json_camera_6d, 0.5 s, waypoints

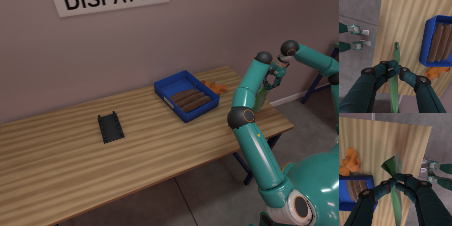R 524 -146 1114, -6 62 78, 56 67 -49, 0, tips 0 -8 146, 12 8 146, -12 7 147. L 370 -72 1037, -7 62 78, -56 -67 49, 0, tips 0 6 146, 12 -6 147, -12 -6 147. Base. Camera 977, 1 -69 -72
{"right": {"position": [0.524, -0.146, 1.114], "rotation": [0.829, -0.406, 0.384, 0.556, 0.674, -0.486], "gripper": 0.000, "thumb": [0.000, -0.008, 0.146], "index": [0.012, 0.008, 0.146], "middle": [-0.012, 0.007, 0.147]}, "left": {"position": [0.370, -0.072, 1.037], "rotation": [-0.825, 0.404, -0.394, -0.561, -0.668, 0.489], "gripper": 0.000, "thumb": [0.000, 0.006, 0.146], "index": [0.012, -0.006, 0.147], "middle": [-0.012, -0.006, 0.147]}, "base": [0.000, 0.000, 0.000]}

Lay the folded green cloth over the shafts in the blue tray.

{"right": {"position": [0.498, -0.173, 1.098], "rotation": [0.830, -0.406, 0.382, 0.552, 0.698, -0.457], "gripper": 0.000, "thumb": [0.000, 0.002, 0.141], "index": [0.012, 0.001, 0.144], "middle": [-0.012, 0.000, 0.144]}, "left": {"position": [0.347, -0.099, 1.022], "rotation": [-0.825, 0.403, -0.397, -0.559, -0.687, 0.464], "gripper": 0.000, "thumb": [0.000, -0.004, 0.141], "index": [0.012, 0.002, 0.144], "middle": [-0.012, 0.001, 0.144]}, "base": [0.000, 0.000, 0.000]}
